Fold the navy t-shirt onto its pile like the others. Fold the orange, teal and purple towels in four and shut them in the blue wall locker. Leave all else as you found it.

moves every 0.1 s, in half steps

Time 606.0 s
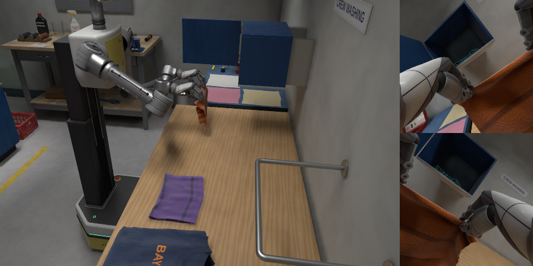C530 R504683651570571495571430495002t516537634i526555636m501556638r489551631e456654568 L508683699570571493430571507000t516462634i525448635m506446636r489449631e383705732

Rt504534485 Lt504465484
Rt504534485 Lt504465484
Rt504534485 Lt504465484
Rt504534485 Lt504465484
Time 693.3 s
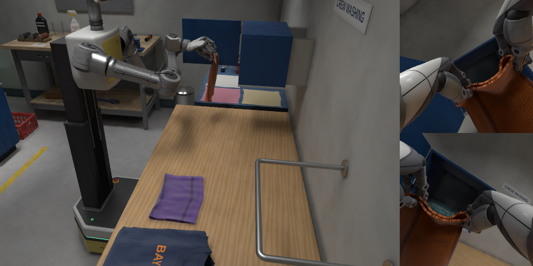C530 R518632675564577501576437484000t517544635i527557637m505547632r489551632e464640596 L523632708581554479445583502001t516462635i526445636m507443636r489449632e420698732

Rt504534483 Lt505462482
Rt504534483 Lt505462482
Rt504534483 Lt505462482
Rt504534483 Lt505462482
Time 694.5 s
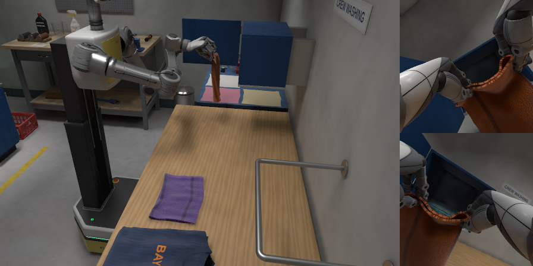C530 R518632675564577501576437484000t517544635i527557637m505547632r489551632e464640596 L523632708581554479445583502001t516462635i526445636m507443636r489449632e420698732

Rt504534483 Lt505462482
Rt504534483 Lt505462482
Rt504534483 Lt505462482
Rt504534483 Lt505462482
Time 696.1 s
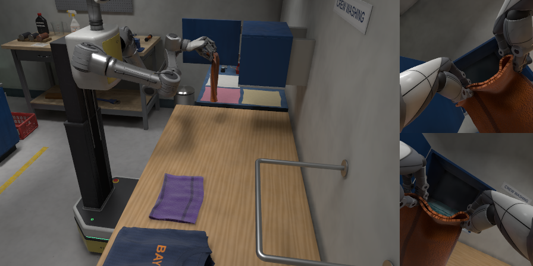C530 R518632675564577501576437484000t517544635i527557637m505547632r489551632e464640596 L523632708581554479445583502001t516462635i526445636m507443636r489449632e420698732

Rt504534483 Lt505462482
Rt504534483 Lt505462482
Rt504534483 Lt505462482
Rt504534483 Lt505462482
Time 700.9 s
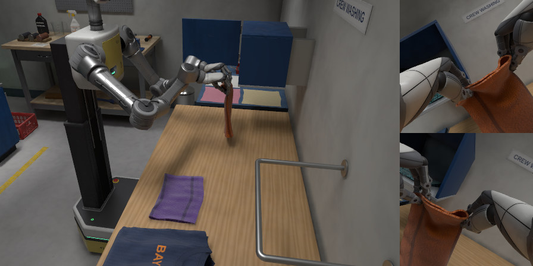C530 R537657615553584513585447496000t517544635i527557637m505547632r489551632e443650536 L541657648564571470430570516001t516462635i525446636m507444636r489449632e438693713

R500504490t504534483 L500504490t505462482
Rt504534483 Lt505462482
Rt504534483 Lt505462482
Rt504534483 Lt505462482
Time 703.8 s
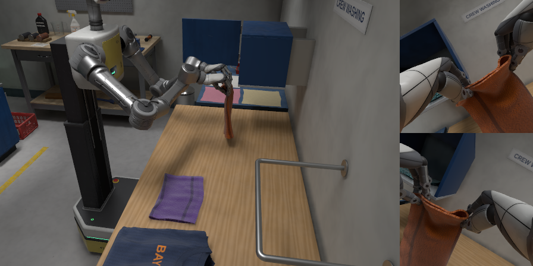C530 R537658615553584513585447496000t517544635i527557637m505547632r489551632e442650536 L541658648564571470430570515001t516462635i525446636m507444636r489449632e438693712

Rt504534483 Lt505462482
Rt504534483 Lt505462482
R496500501t504534483 L496498501t505462482
R492502500t504534483 L492502500502500500500t505462482
R485508500t504534483 L487508501501500502500t505462482
R477516500t504534483 L477516500t505462482
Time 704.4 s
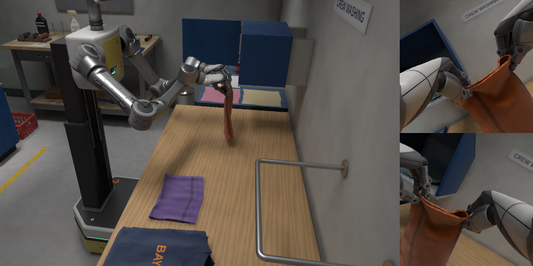C530 R536659615553584513585447496000t517544635i527557637m505547632r489551632e441651536 L540659648563571470429569516001t516462635i525446636m507444636r489449632e437694712

R469524500t504534483 L469522500501500504500t505462482
R463528501t504534483 L463528501501500504500t505462482
R460534502500500502500t504534483 L460532502501500504500t505462482e466516512
R460536504t504534483 L460536504501500504500t505462482e469512523
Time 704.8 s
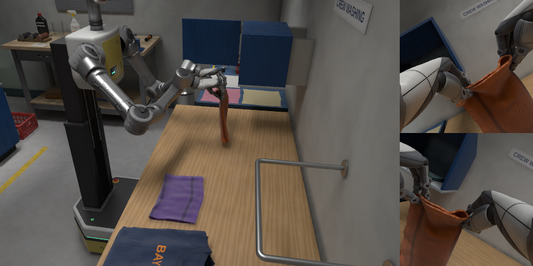C530 R529665615553584513585447496000t517544635i527557637m505547632r489551632e437656534 L533665648561573470428567516001t516462635i525446636m507444636r489449632e430697713

R461536507501500504500t504534483 L461536507501500504500t505462482e468512521
R461538507t504534483 L462538505t505462482e462516511
R462538505501500504500t504534483 L462538503501500504500t505462482e460514511
R462538503t504534483 L460538502t505462482e466510520
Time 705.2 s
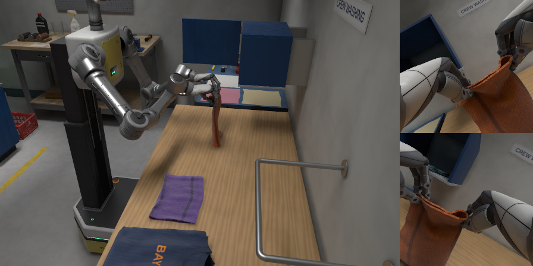C530 R521674616551585514586449496000t517544635i527557637m505547632r489551632e432662534 L525674649559575471426565517001t516462635i525446636m507444636r489449632e421701717

R462536505499500504500t504534483 L462538505501500504500t505462482e464510520
R461538507499500504500t504534483 L462540505t505462482e460512513
R462538505499500504500t504534483 L464538505499500504500t505462482e457512508
R462540503501500504500t504534483 L464538505501500504500t505462482
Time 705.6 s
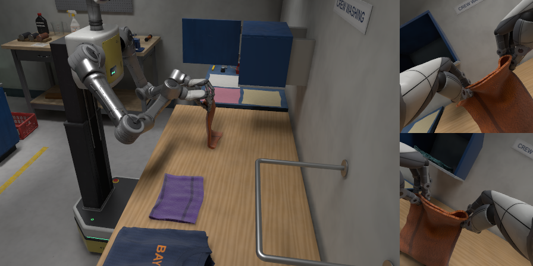C530 R513682617549586513587451496000t517544635i527557637m505547632r489551632e426667533 L517683650557577471424563516001t516462635i525446636m507444636r489449632e412703720

R464540503t504534483e476518498 L464538503t505462482
R464540505499500504500t504534483 L464540503501502504500t505462482
R464538505499500504500t504534483 L464540505t505462482
R464540505t504534483 L464540505501500504500t505462482
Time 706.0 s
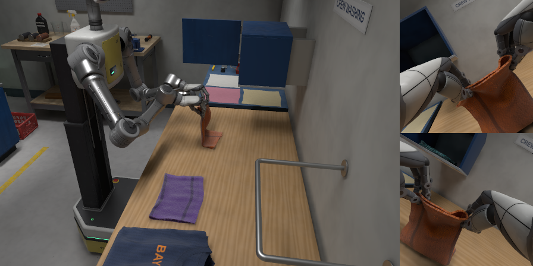C530 R505691618546588513589454496000t517544635i527557637m505547632r489551632e421672533 L509691651555578471423561518001t516462635i525446636m507444636r489449632e402705721

R466540504501500504500t504534483 L464540503t505462482
R466540504t504534483 L464540503t505462482
R464540505499500504500t504534483e475518500 L464540505499500504500t505462482
R464540505t504534483e478516499 L464540505501500504500t505462482
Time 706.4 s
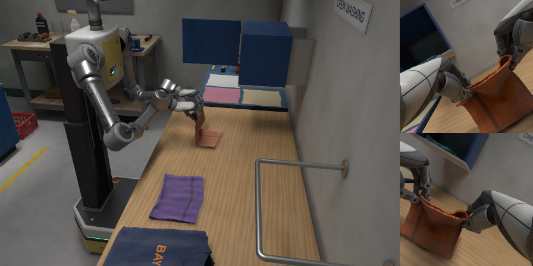C530 R498700618544589514590456496000t517544635i527557637m505547632r489551632e414677534 L502700651554580472421559517001t516462635i525446636m507444636r489449632e391706721

R464540505501500504500t504534483e475516500 L464540505501500504500t505462482
R464540505t504534483e473518501 L464540505t505462482e459500506
R464538505501500504500t504534483e473516501 L464538505501500502500t505462482e468496519
R462538505t504534483e473516501 L464540505501500504500t505462482e473494524
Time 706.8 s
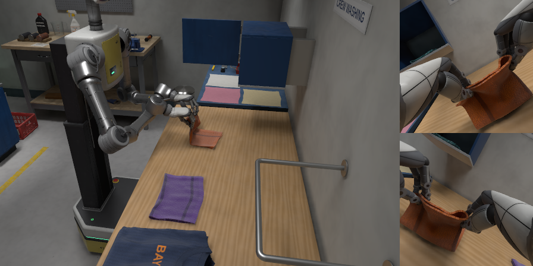C530 R490709619542590514591458495000t517544635i527557637m505547632r489551632e408681534 L494709652552581473420557518001t516462635i525446636m507444636r489449632e382706723

R462538505499500504500t504534483 L464540505t505462482e469494515
R464538505499500504500t504534483 L462540505501500504500t505462482
R462538505501500504500t504534483 L462538505501500504500t505462482
R461538507501500504500t504534483 L462536505501500504500t505462482
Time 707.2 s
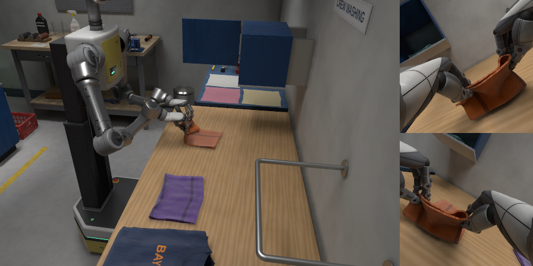C530 R482718620539591514592461495000t517544635i527557637m505547632r489551632e402684534 L486718653550583473418555518001t516462635i525446636m507444636r489449632e373705725

R461536507499500504500t504534483 L462536505501500504500t505462482
R461536507499498504500t504534483 L461536507501500504500t505462482
R459534506501498504500t504534483e475508500 L459536506499500504500t505462482e459492500
R457532506501500504500t504534483e475508500 L457534506499500504500t505462482e466490512
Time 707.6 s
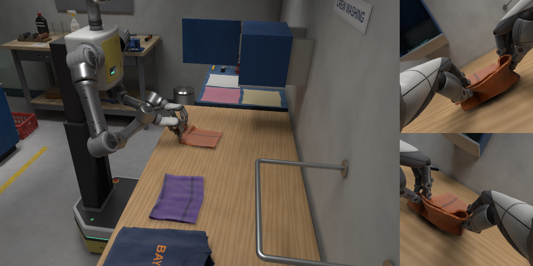C530 R474726622537592514593464496000t517544635i527557637m505547632r489551632e396687535 L478726654547584473417552518001t516462635i525446636m507444636r489449632e363703724

R457530506t504534483e472510503 L457530506501500504500t505462482e471488517
R461526507500500502500t504534483e474510504 L461526507t505462482e471490509
R467520506500500502500t504534483e479508503 L467520506t505462482e469492500
R477512502t504534483 L476512504500500502500t505462482e476494498
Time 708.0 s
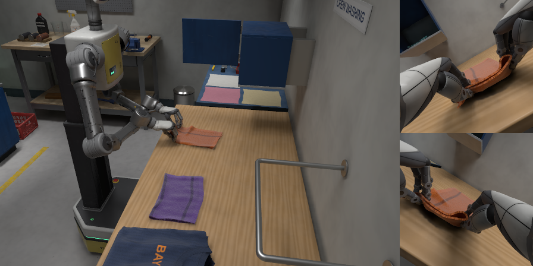C530 R466732623535593514594465496000t517544635i527557637m505547632r489551632e390689536 L470732656546585474416551518001t516462635i525446636m507444636r489449632e356701726

R485506502500500502500t504534483 L485506502t505462482
Rt504534483 Lt505462482
Rt504534483 Lt505462482
Rt504534483 Lt505462482
Rt504534483 Lt505462482
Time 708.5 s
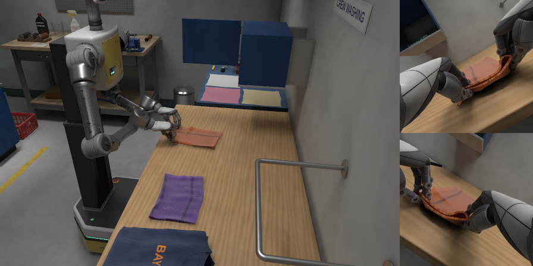C530 R464732623534593514594466496000t517544635i527557637m505547632r489551632e389690536 L468733656545585474415550518001t516462635i525446636m507444636r489449632e354700725

Rt504532485i493478491m501498499r500502500 Lt504464484i495518492m499510495r500498500
R496498501500500502500t499509496i498499499m502515504r500515503 L496498501501500502500t500486496i499498501m500492501r499481504
R494498500501500504500t494472502i500531503m501545506r500544503 L494498500501502504500t495523502i502466504m500470503r500460504
R493498502501498504500t493460501i498550499m501556503r500547501 L494496500501502504500t493543499i503449501m499450500r500450499
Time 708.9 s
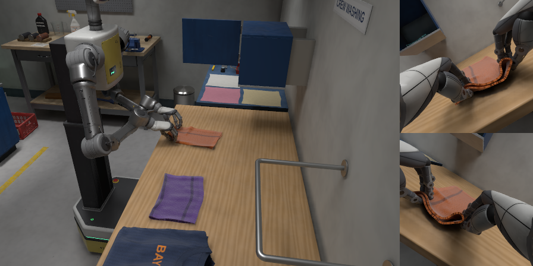C530 R463732623532593514595468496026t515532636i527573639m507576638r488580636e389690536 L467733656543586474415548519028t515470637i527427640m508425639r488420636e355700727

R495498503499498504500t492449498i498546497m500541499r500540496 L494496500501500504500t493547498i499458499m499458498r501465497
R496498501499500504500t495470497 L492500500503500505500t495535495i497481497
R494500500501500504500t497481496i499508498m500508498 L491506502503500505500t495533493i497491497r500492498
R494502500501500504500t498488497i500501500 L493508502503500505500t495533492
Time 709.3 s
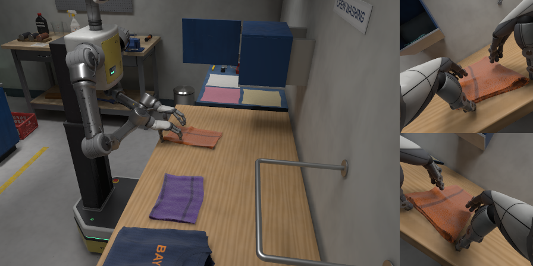C530 R462732623529594515596471497096t510496634i525609635m507607635r488609631e390689535 L466731656540588475413545520083t511492636i525394636m507392636r489393632e357700729

R493502502499500504500t499491497 L491508502503500505500t495533492
R495500503499500504500t499493497 L491510502501502504500t496531492
R495500503499500504500 L491510502501502504500t496530491
R495498503499498504500t500499500 L491512504t497527490
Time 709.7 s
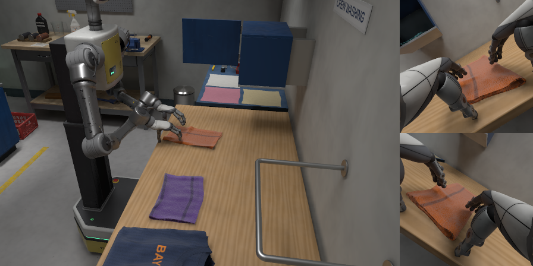C530 R461732623526596514597474497103t509488631i525609635m507608635r488609631e390689536 L465730655536590476412541522100t509508633i524391635m507392636r489391632e360700732

R495496503501498504500t501504502 L493512504501500502500t497524491
R496496501501500504500t501506502 L491512502501500502500
R496498501499500504500 L493510502502500500500t498513494
R495498503499500504500 L493504502500500500500t500504498
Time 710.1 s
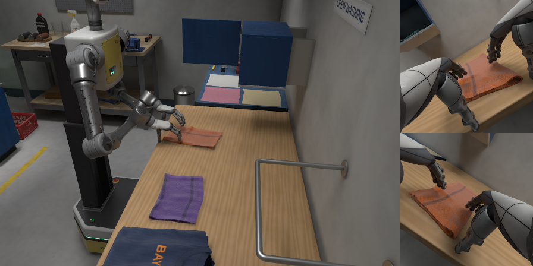C530 R460732624523596515597478497099t509493633i525609635m507608635r488609631e390689535 L464731655533592477410538522104t507524627i524391635m507392636r489391632e361701732

R495496503499500504500 L495500503500500502500t500500499
R498488501 L498490501500500502500t501492503
R498478500502500500500e509492496 L502478500499500504500t502484506
R500464498502504500500e512492495 L504466501500500506500t502484506
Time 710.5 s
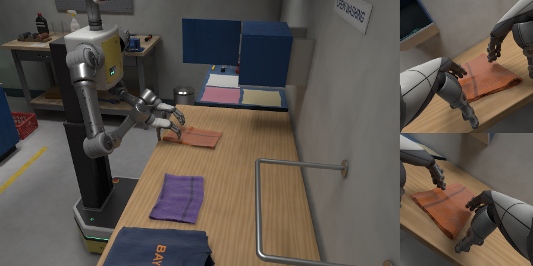C530 R460729624521597515598479497098t509494633i525609635m507608635r488609631e392688535 L464728656530592477409535522104t508515631i524391635m507392636r489391632e363701733

R500454498502504500500 L508458502501502511500
R502454500502504500500 L512456501501502513500
R508458500502506500500 L516462502501502513500t500499501
R516464500503508503500 L523466500500504515500
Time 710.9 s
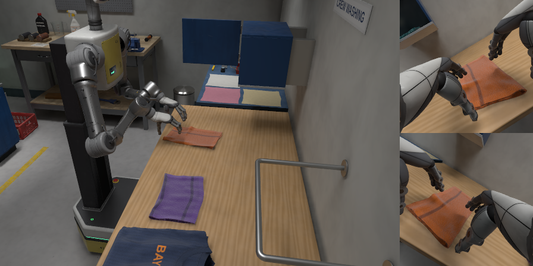C530 R462720623521596516598480492098t509494633i525609635m507608635r488609631e394688535 L467720656521595477407527524100t509507634i524391635m507392636r489391632e373702735

R522472501502508507500 L532472498502508517500t500499500e590504510
R532478502502508507500e540494512 L543476494502510515500e599502508
R536482503502506507500 L545480495503508513500e590498502
R531488501501504504500 L534486496501506511500e566498498
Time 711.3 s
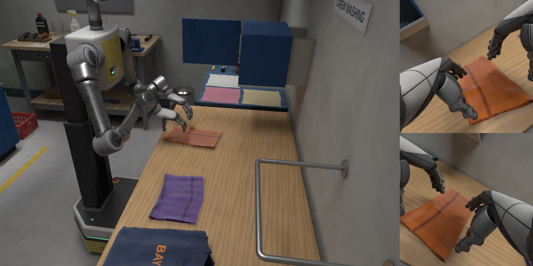C530 R469716624517597517598485487098t509494633i525609635m507608635r488609631e401687538 L475716655509597477406516530099t509506634i524391635m507392636r489391632e392702737

R516494500501502502500 L519492497500502506500e542498498
R504496499 L507496498e519498499
R498496500500502500500 L500496500e506498500
Le502500499
